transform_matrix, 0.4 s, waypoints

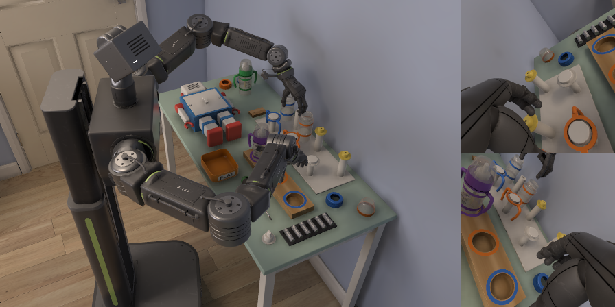R 520 -85 202, 0 0 -100, 65 76 0, 80, tips 13 -7 104, 18 85 105, 3 85 105, -11 86 102, -24 84 88. L 601 245 194, -1 -1 -100, -66 75 0, 63, tips 13 -2 105, 20 -78 105, 5 -76 105, -8 -33 55, -18 -33 50. Base. Camera 241 -1026 1147, 8 74 -67, 99 -10 0
right matrix: -0.763 0.646 0.003 0.520 0.646 0.763 0.001 -0.085 -0.002 0.003 -1.000 0.202; gripper: 0.080; thumb: 0.013 -0.007 0.104; index: 0.018 0.085 0.105; middle: 0.003 0.085 0.105; ring: -0.011 0.086 0.102; little: -0.024 0.084 0.088
left matrix: -0.749 -0.663 -0.010 0.601 -0.662 0.749 -0.008 0.245 0.013 0.000 -1.000 0.194; gripper: 0.063; thumb: 0.013 -0.002 0.105; index: 0.020 -0.078 0.105; middle: 0.005 -0.076 0.105; ring: -0.008 -0.033 0.055; little: -0.018 -0.033 0.050
base: 0.000 0.000 0.000

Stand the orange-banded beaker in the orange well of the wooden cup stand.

right matrix: -0.763 0.646 0.002 0.520 0.646 0.763 0.002 -0.085 -0.001 0.003 -1.000 0.202; index: 0.018 0.085 0.106; little: -0.023 0.085 0.088
left matrix: -0.580 -0.815 0.003 0.676 -0.815 0.580 -0.002 0.289 0.000 -0.004 -1.000 0.165; thumb: 0.013 -0.001 0.104; index: 0.020 -0.077 0.106; middle: 0.005 -0.078 0.105; ring: -0.008 -0.034 0.055
